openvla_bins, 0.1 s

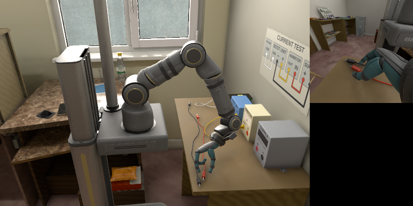R 187 253 946, -4 97 -24, -100 -2 8, 17, tips 13 18 104, 13 59 105, 5 37 62. Base. Camera 693, -3 -88 -47

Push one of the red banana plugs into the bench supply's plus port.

128 129 129 128 128 128 45 128 128 128 128 128 128 128 128 128 128 128 128
